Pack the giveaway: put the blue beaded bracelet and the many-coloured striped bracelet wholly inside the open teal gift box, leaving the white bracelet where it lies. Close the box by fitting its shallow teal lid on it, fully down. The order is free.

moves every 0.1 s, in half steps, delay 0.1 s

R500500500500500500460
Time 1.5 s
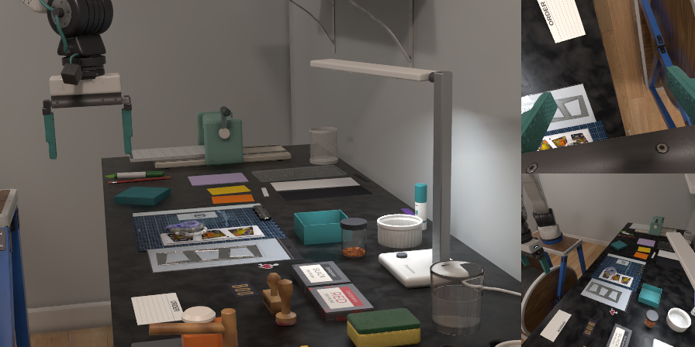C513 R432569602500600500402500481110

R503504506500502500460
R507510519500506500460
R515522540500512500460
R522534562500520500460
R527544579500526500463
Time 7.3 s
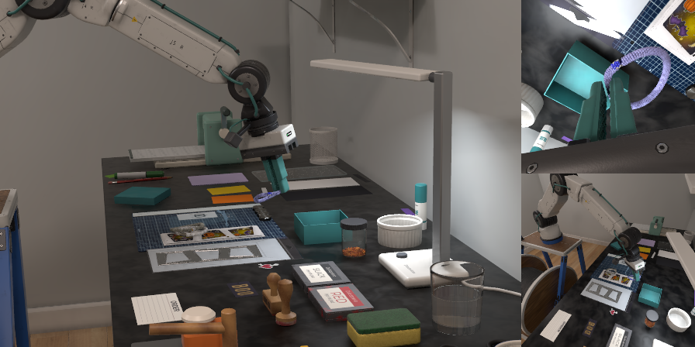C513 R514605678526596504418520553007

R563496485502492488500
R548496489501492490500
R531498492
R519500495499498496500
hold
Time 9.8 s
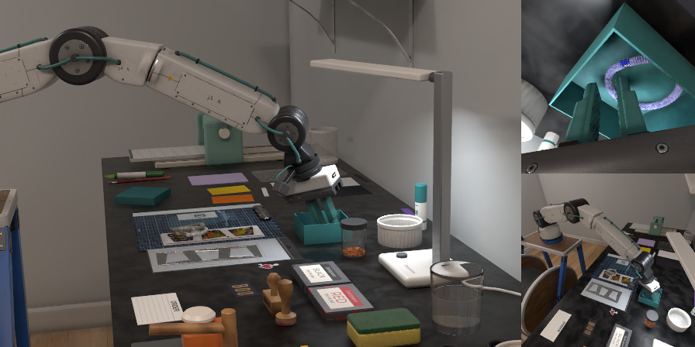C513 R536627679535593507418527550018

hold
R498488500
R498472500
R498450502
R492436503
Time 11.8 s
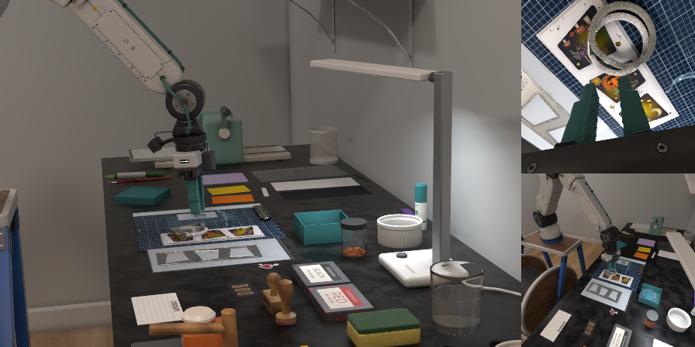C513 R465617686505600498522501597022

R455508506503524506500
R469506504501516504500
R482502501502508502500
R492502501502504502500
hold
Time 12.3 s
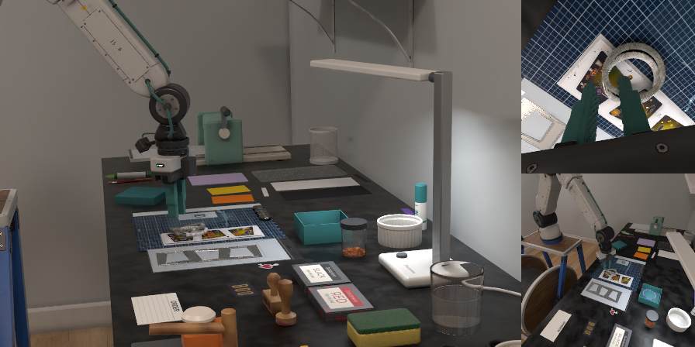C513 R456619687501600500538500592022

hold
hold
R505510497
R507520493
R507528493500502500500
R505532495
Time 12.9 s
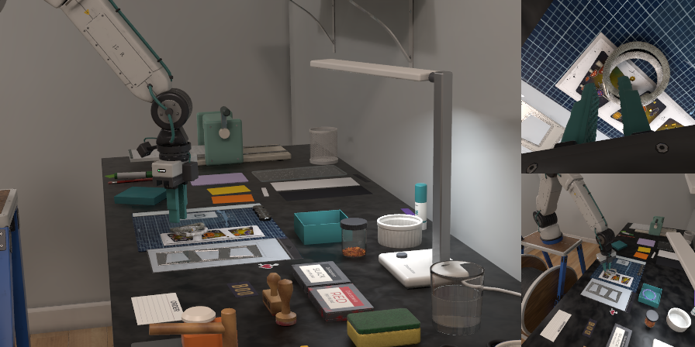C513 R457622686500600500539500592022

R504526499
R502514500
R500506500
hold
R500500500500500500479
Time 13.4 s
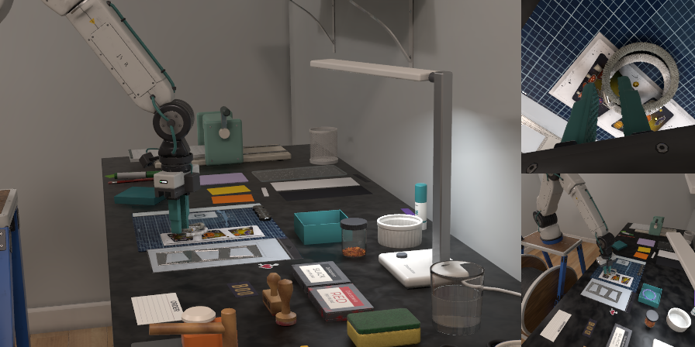C513 R458627686500600500539500592022

hold
hold
hold
hold
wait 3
R500488502
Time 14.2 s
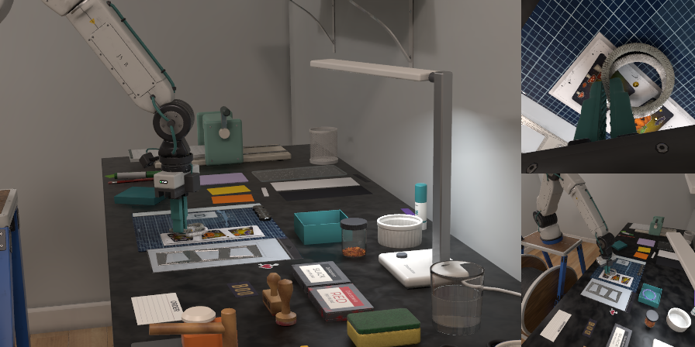C513 R458627686500600500539500592006

R501474504
R505454507
R511440510
R525438506500500498500
R544450500499500496500
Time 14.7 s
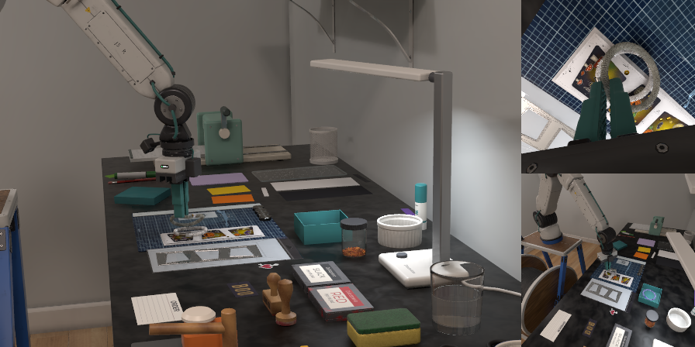C513 R459617687500600500539500592006

R572468494499500492500
R592486489499500490500
R603494484500500488500
R605494482500500486500
R605494482498500486500
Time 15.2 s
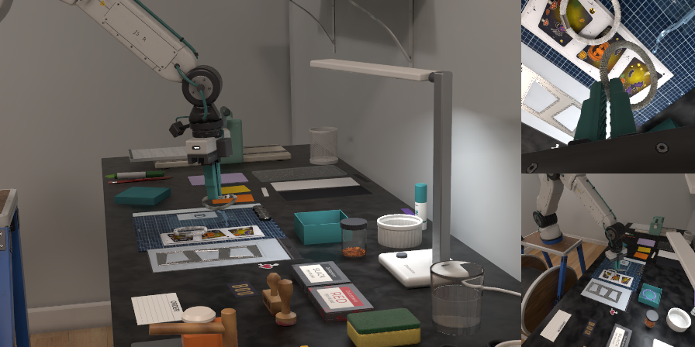C513 R476610686506600499539498592006

R605496484498500486500
R601496486500500486500
R597494485500500488500
R585496486500500488500
R570498488499500490500
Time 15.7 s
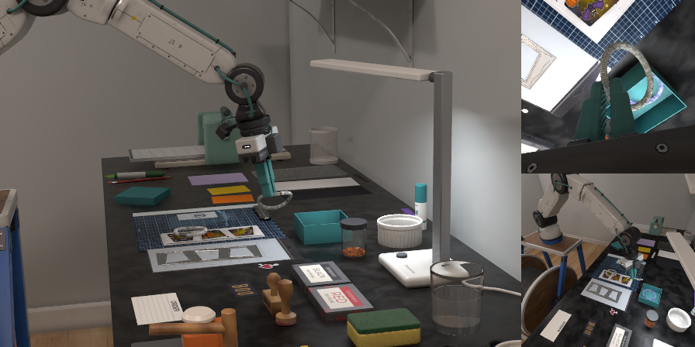C513 R508608681519598499539494592006

R558496490499500492500
R543498494499500494500
R529498496
R519498497
R508498497500500498500
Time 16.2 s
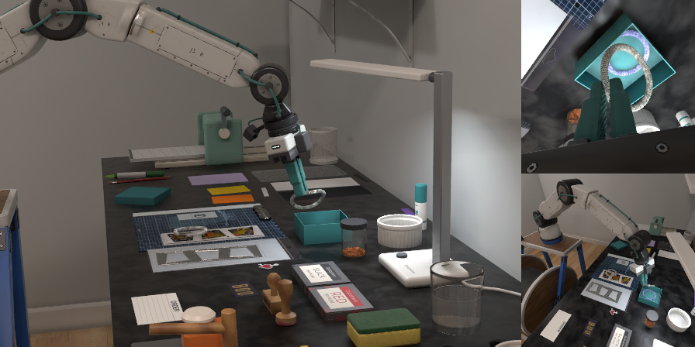C513 R522607679525597498538492592006

hold
hold
hold
hold
hold
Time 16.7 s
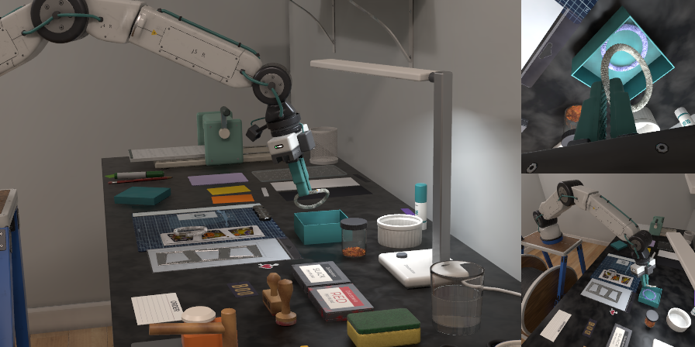C513 R523607678526597498538492592006

R510504503
R520508505
R523522505
R522536503500498500500
R514548502
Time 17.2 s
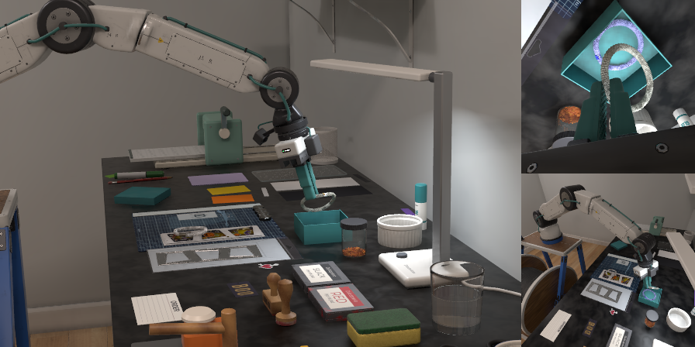C513 R527611679526597498538492592006

R504548499
R503544494
R503536490
R503532492
R505526495
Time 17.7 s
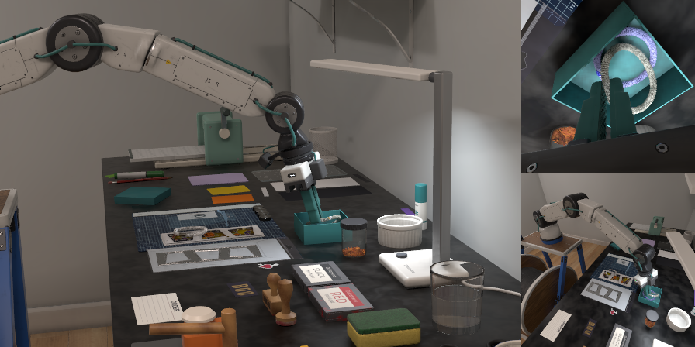C513 R529622678526597498537492592006

R505522495
R503514496500500500511
hold
hold
hold
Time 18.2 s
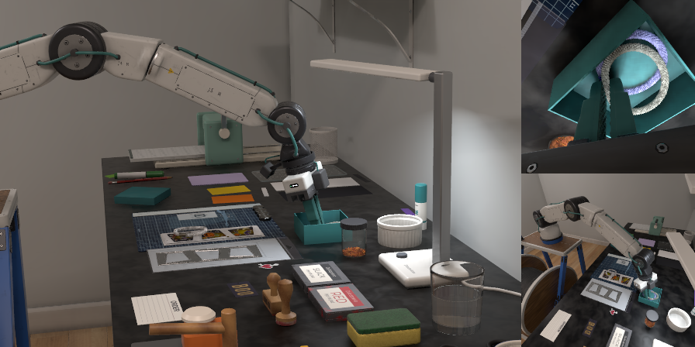C513 R530627677526597498537492592006

hold
hold
hold
hold
R500486500
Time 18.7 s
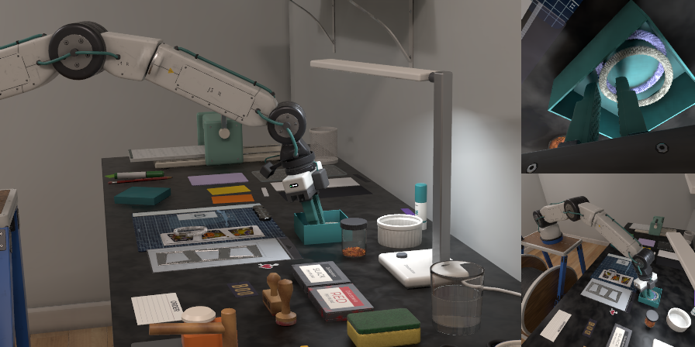C513 R530627677526597498537492592017

R500470502
R499446504
R497432510
R472442530498500500500
R444464553
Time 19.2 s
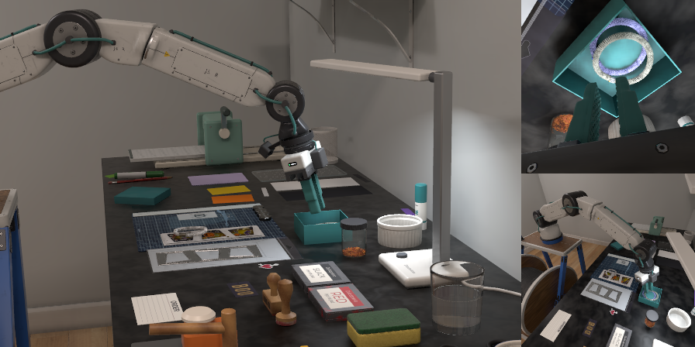C513 R529615679526597498537492592017

R422480570498498502500
R410492578
R408496582500496502500
R406496582
R408496580499498504500
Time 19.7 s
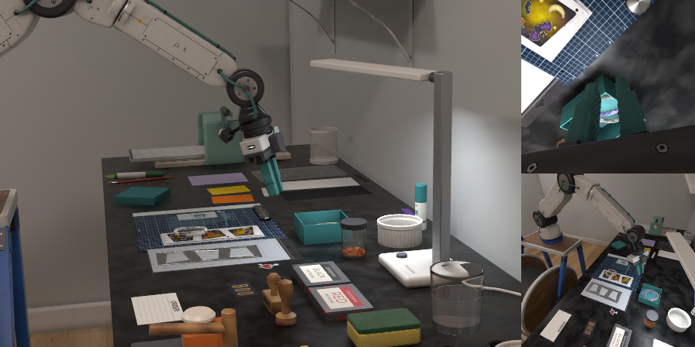C513 R509611697526597497535493593017

R410498578497498504500
R415502575
R419504572500498502540
R426508566500498502540
R428510565500498502540
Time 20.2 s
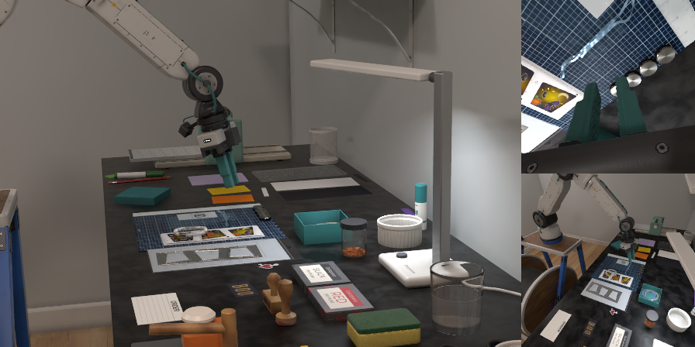C513 R482611720524597496534495594017

R431510561499498504540
R433510559497498504540
R433512559498498502540
R433514559500498502538
R433512557
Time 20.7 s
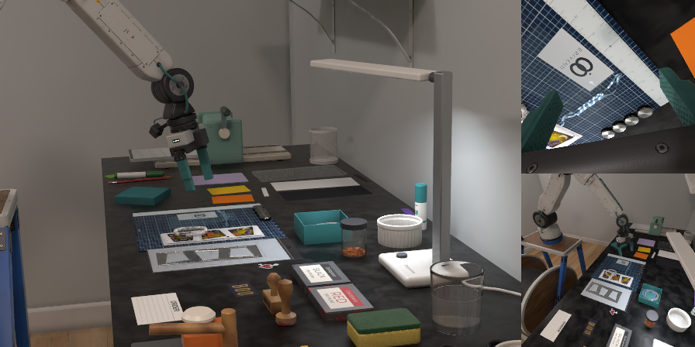C513 R465614736523597495532497595097

R433512557500498502500
R433512557
R435512558500498502500
R435512560
R433514559500498502500
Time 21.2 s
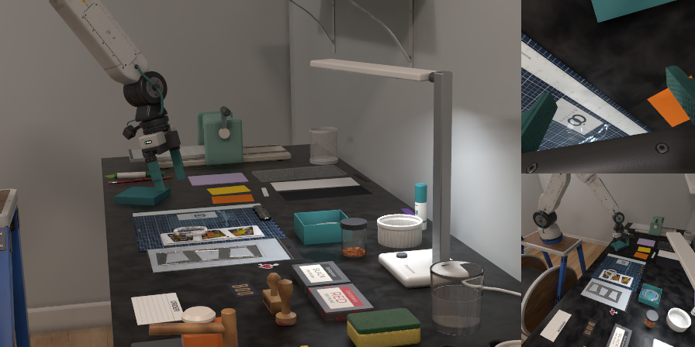C513 R445618753522598495531498595110

R433512557498498502500
R435512558498498502500
R438512554500498502500
R443512549
R454508542500498502500
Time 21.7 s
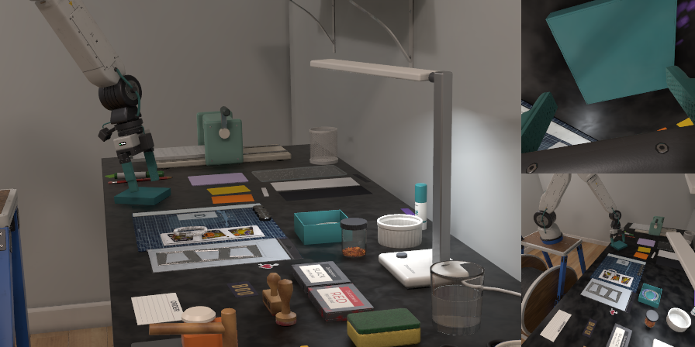C513 R427621769521598494529500596110

R463506533
R475504521
R484504512
R493502505
hold
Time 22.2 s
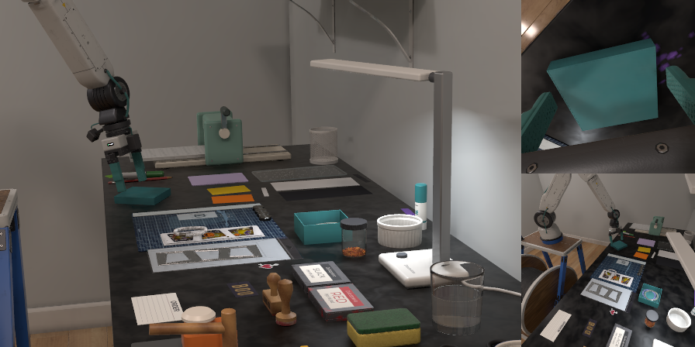C513 R420623776520598494528500596110

hold
R505508497
R507516495
R505522497
R502524498
R500520500
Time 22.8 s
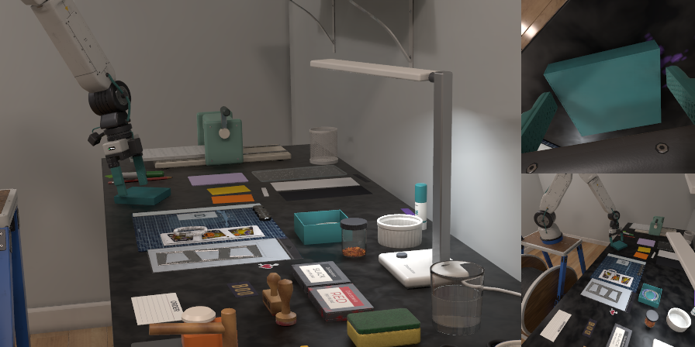C513 R420625775520598494528500596110

R500514500
R500506500
R500502500
R500500500500498500497
R500500500500498500496
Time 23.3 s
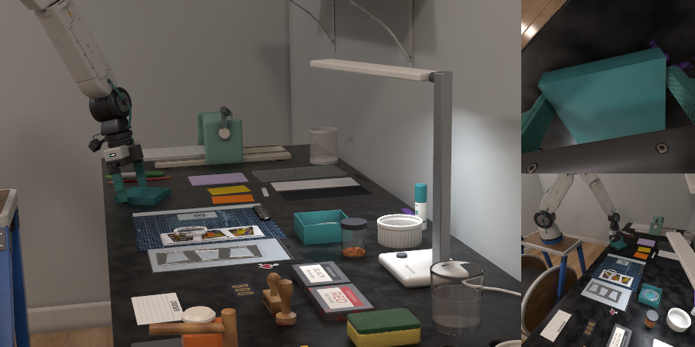C513 R421629775520598494528500596110

hold
hold
hold
R500500500500500500497
hold
hold
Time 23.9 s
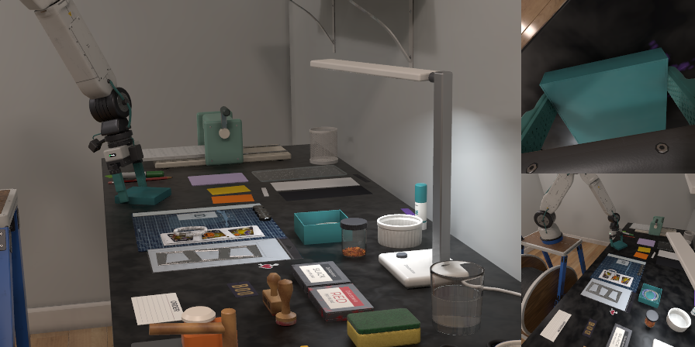C513 R421629775520598494528500596105

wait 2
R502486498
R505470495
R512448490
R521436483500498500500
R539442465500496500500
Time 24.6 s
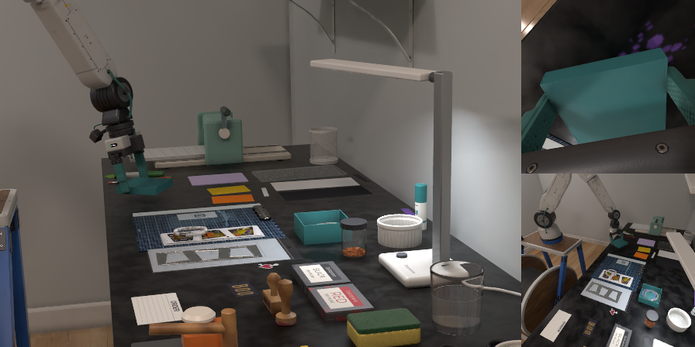C513 R422623774520598494528500596105

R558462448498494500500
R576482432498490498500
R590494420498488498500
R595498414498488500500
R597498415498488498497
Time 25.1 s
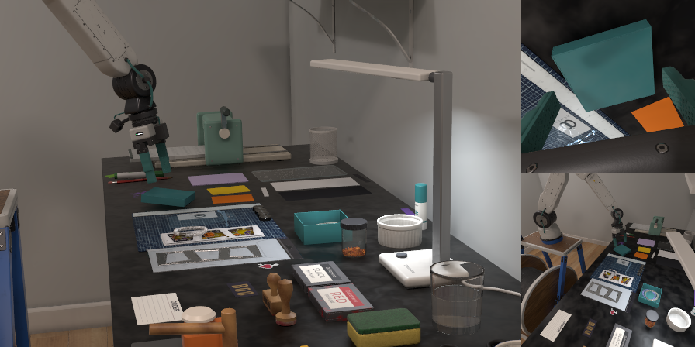C513 R439614758521598495520501598103

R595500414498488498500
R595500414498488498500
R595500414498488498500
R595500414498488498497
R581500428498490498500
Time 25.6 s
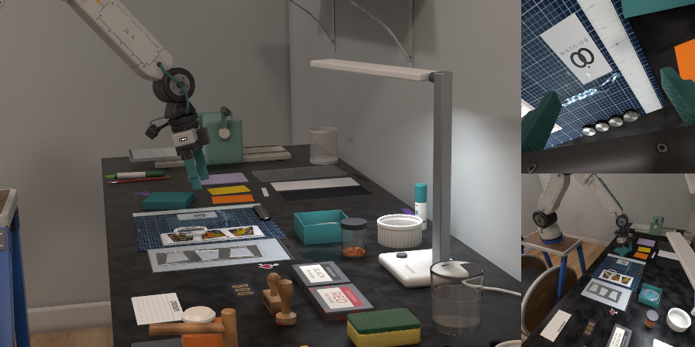C513 R469614732522597497507501600097

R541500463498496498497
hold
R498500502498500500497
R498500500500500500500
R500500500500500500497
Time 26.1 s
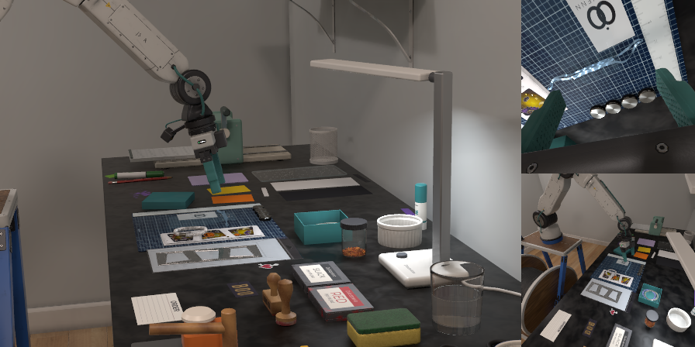C513 R476614725523597497504503600091

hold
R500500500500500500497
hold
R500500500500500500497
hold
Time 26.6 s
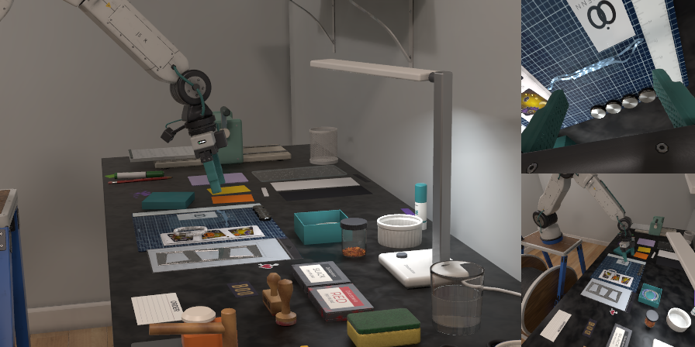C513 R477614725523597497504502600082

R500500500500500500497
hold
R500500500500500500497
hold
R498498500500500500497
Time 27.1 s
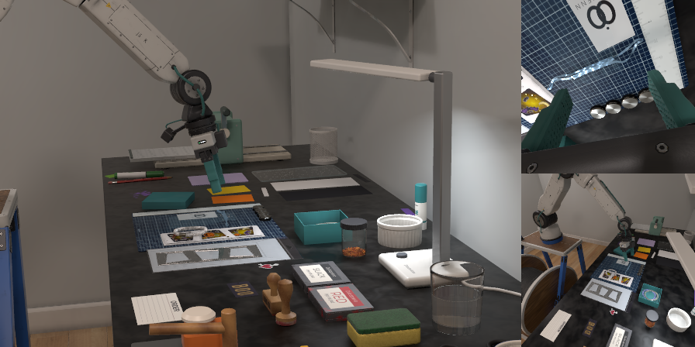C513 R477614725523597497504502600076

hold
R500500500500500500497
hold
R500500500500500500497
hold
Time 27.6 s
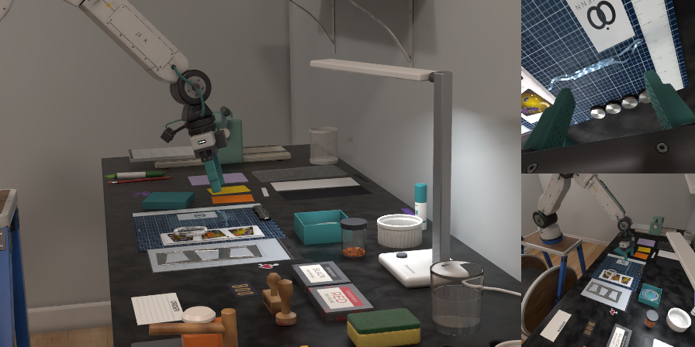C513 R476614725523597497504502600067

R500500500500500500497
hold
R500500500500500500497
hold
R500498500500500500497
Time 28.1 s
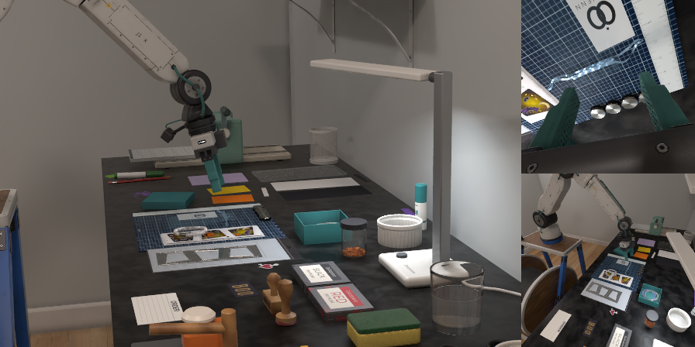C513 R476614725523597497504502600061

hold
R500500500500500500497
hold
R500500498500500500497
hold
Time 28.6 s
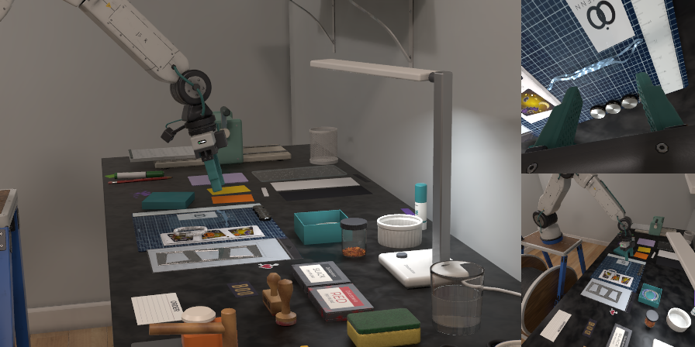C513 R477614725523597497504503600052

R500500500500500500497
R498500502500500500540
R493500505500500500540
R484502512500500500540
R470506526500502500540
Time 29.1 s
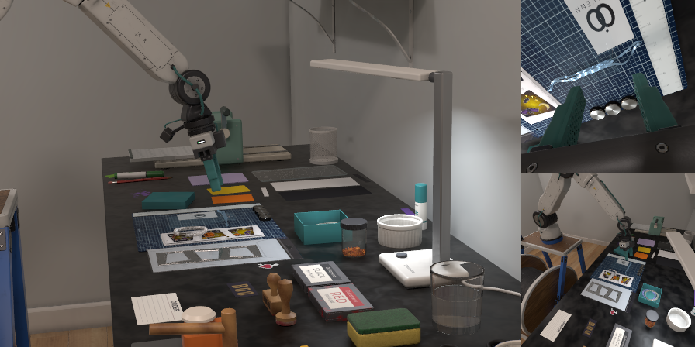C513 R476614726523597497504503600049

R454510540502504500540
R443512549502504500540
R438514552502504502521
R436514554
R438514554502504502500
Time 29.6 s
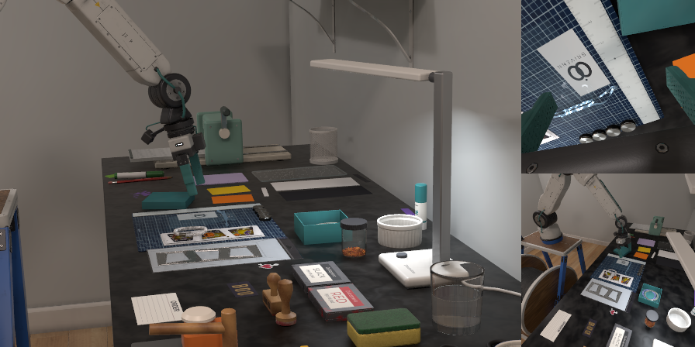C513 R461617738522597497507502600110

R438514554
R438514554502504502500
R440512550
R445512547502502500500
R456510538502502500500
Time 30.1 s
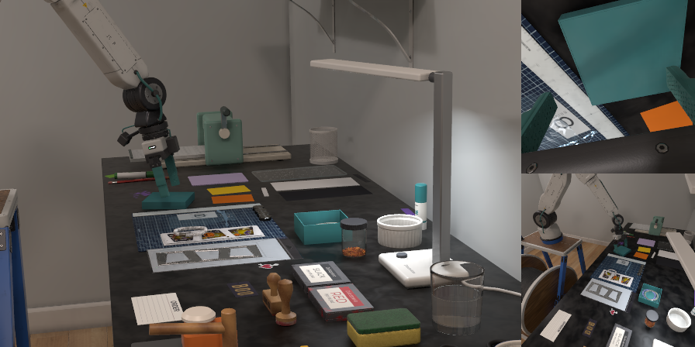C513 R445621753521598497510501599110

R466508530
R475506521500502502500
R484504514
R493502507
hold
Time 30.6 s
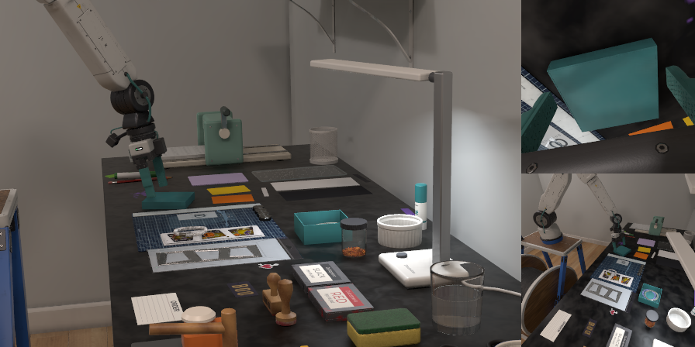C513 R437623759520598497512501599110

hold
R505506497
R506514497
R505522497
R500524498
R500520500
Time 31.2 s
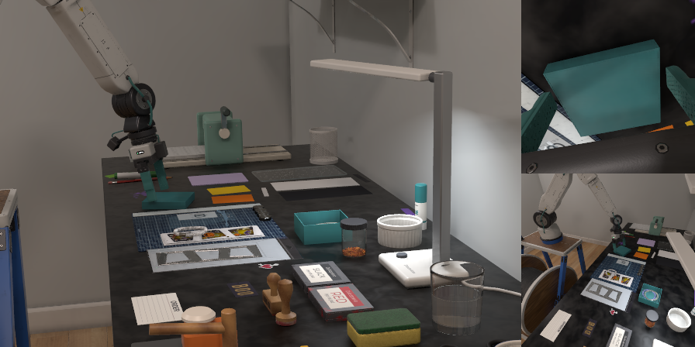C513 R438626759520598497512500599110

R500514500
hold
R500502500
R500500500502500500497
R500500500502500500496
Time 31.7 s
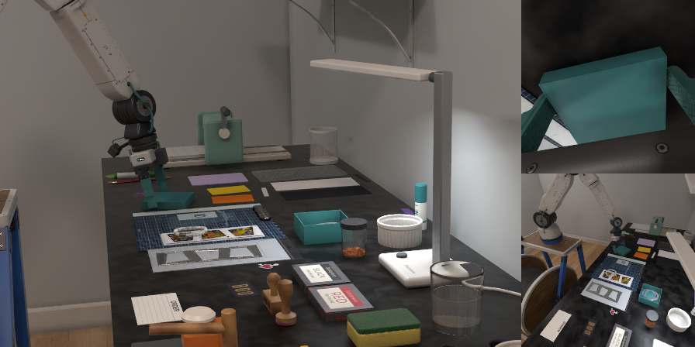C513 R438629759520598497512500599110

hold
hold
R500500500498500500497
hold
R500500500500500500500
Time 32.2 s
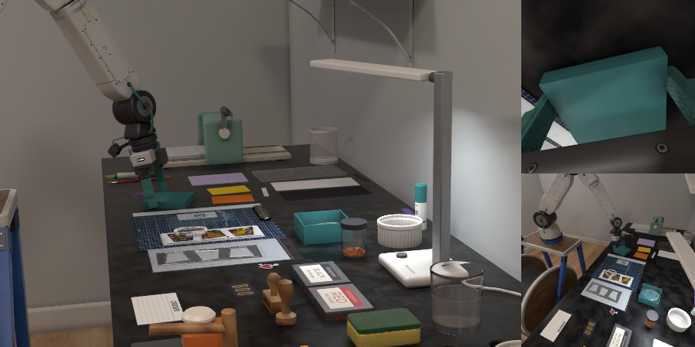C513 R438629759520598498512500599106

hold
hold
R500488498
R503472496
R509452491
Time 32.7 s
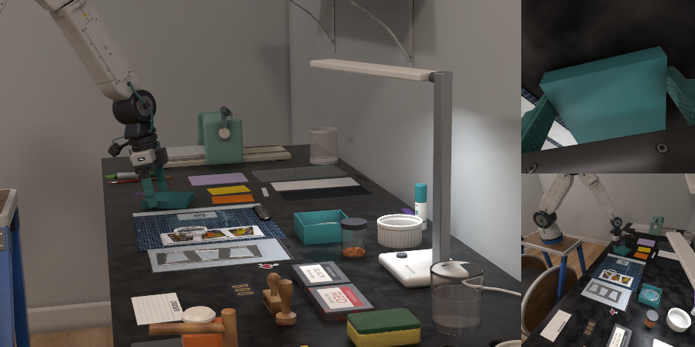C513 R438629759520598498512500599105

R518438484
R532442470500498500500
R551456457500496500500
R571476439498492500500
R583492427498490498500
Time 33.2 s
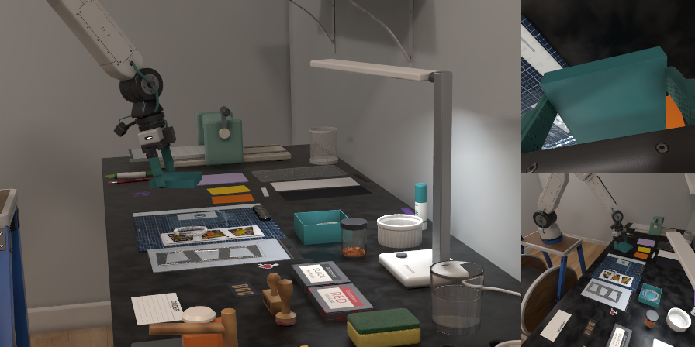C513 R446614752520598498510500599105

R588500421498492498500
R590500420498492498500
R590502420498490498500
R590500418498490498500
R590498418496492497500
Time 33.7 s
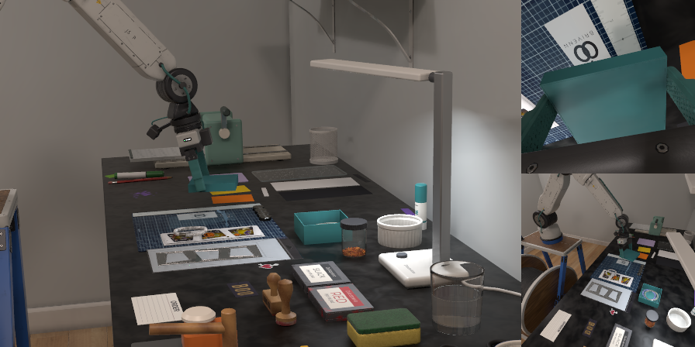C513 R467613733522598499502501600105

R590498420498492498500
R590500420498490498500
R590500420498492498500
R590500422498492498500
R587502423498492498500
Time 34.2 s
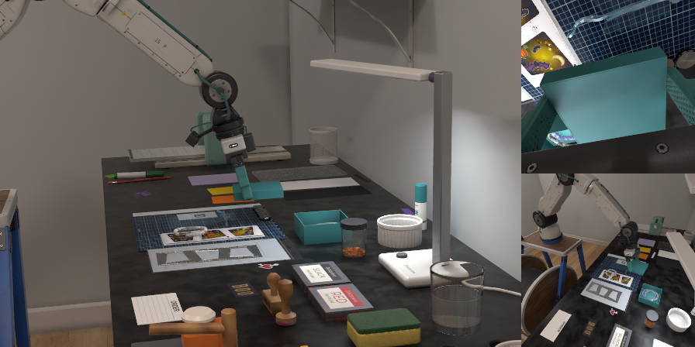C513 R495613708523597499493502600105

R583504427499492496500
R576506434499492496500
R565508440498494498500
R555508451
R544508462498498498500
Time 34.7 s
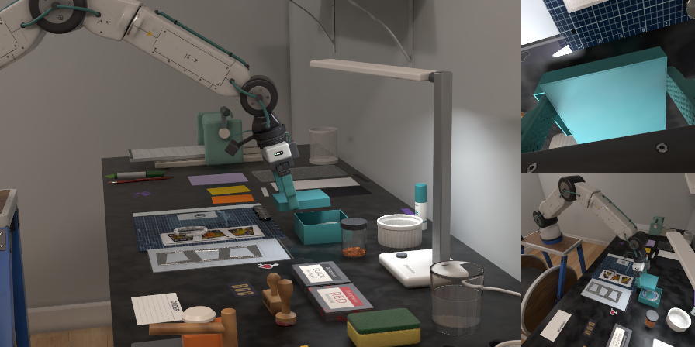C513 R517615689524597500485504599105

R535508469
R523504479
R514502490500498500500
R505500495
R502500498500500498500
